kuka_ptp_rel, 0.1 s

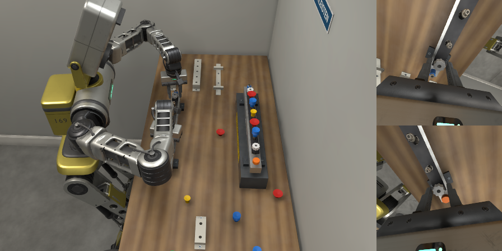R joints 103 41 -102 131 -84 81 -163, 307 -117 89, 0 0 -100, 95 -31 0, 36. L joints 81 58 -78 128 -91 96 163, 344 202 89, 0 0 -100, -100 -7 0, 36. Torso joints 386. Base. Camera 354 -1013 1113, 3 70 -71, 100 -5 -2

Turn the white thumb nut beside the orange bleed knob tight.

R: PTP_REL {A1 -0.02, A2 0.03, A3 0.00, A4 -0.05, A5 0.00, A6 0.00, A7 -0.22}
R: GRIP(0.1)
L: PTP_REL {A1 0.00, A2 -0.03, A3 -0.01, A4 -0.05, A5 -0.01, A6 0.00, A7 0.13}
L: GRIP(0.0)
